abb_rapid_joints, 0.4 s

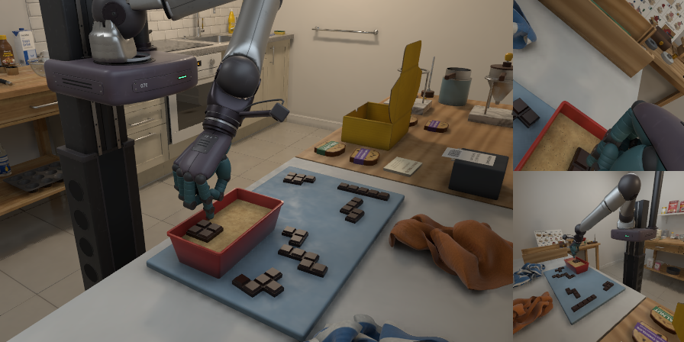R joints -39 75 -62 112 58 27 41, 457 -176 100, 0 1 -100, 3 -100 -1, 0, tips 22 44 82, 18 47 124, 6 43 77, -10 40 67, -23 38 62. Torso joints 844. Base. Camera 869 -644 450, -51 76 -40, 83 56 1
MoveAbsJ [-38.6,75.0,-61.9,111.7,58.1,26.7,41.4], vmax, fine, tool0;
g_MoveTo 0.0;
Set_thumb [22.1,44.1,81.7];
Set_index [17.5,47.5,124.4];
Set_middle [6.1,43.2,76.7];
Set_ring [-10.2,40.1,66.7];
Set_little [-22.9,38.2,62.1];
Set_torso [844.3];
Set_base [0.0,0.0,0.0];

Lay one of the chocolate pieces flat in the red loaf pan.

MoveAbsJ [-39.3,69.0,-53.6,118.0,60.2,7.6,28.9], vmax, fine, tool0;
Set_thumb [21.8,44.9,80.6];
Set_index [17.4,48.3,124.6];
Set_middle [6.0,43.2,74.7];
Set_ring [-10.0,40.0,65.7];
Set_little [-21.9,38.5,59.4];
Set_base [-0.1,0.0,0.0];
